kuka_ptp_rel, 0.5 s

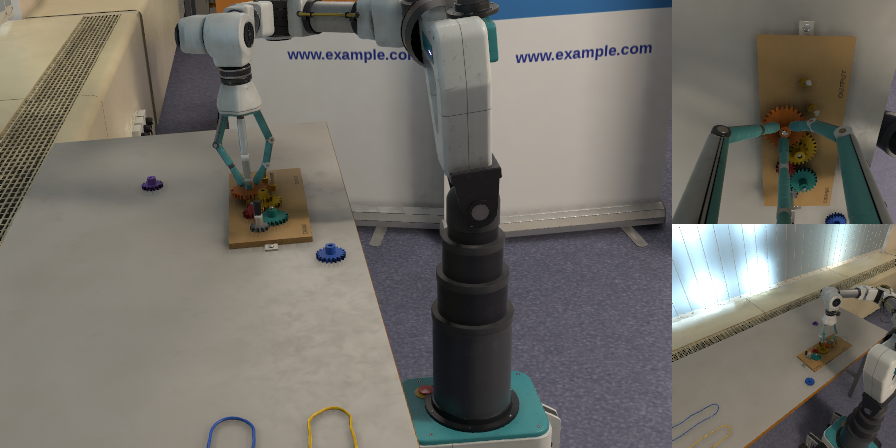R joints 90 43 -81 115 -90 97 98, 428 -96 46, -2 1 -100, -90 44 2, 17, tips 0 -14 198, 14 8 199, -12 7 199. Torso joints 281. Base. Camera 308 1570 720, -2 -91 -42, -100 5 -5

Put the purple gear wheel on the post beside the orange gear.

PTP_REL {A1 3.44, A2 8.84, A3 2.45, A4 3.94, A5 -10.60, A6 -5.69, A7 -6.86}
GRIP(29.9)
SET_thumb({thumb_x 0.0, thumb_y -5.6, thumb_z 1.0})
SET_index({index_x 4.5, index_y 2.4, index_z 1.0})
SET_middle({middle_x -6.2, middle_y 3.6, middle_z 1.0})
